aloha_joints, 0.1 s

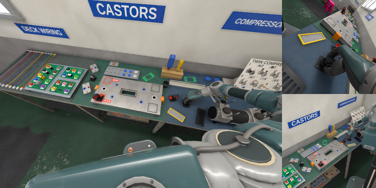R joints 49 79 -94 75 146 -50 -116, 378 -437 35, 0 0 -100, 28 96 0, 24, tips 14 27 124, 24 65 126, 7 66 125, -10 40 62, -21 40 56. Torso joints 796. Base. Head -10 60. Camera 137 -18 720, 48 -8 -87, -17 -98 0
[0.859, 1.376, -1.644, 1.303, 2.546, -0.871, -2.019, 0.25, 0.014, 0.027, 0.124, 0.024, 0.065, 0.126, 0.007, 0.066, 0.125, -0.010, 0.040, 0.062, -0.021, 0.040, 0.056, 0.796, 0.000, 0.000, 0.000, -0.175, 1.046]

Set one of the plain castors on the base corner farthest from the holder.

[0.859, 1.376, -1.644, 1.303, 2.546, -0.871, -2.019, 0.10, 0.017, 0.046, 0.119, 0.023, 0.053, 0.123, 0.006, 0.057, 0.122, -0.010, 0.040, 0.059, -0.021, 0.040, 0.054, 0.796, 0.000, 0.000, 0.000, -0.173, 1.045]
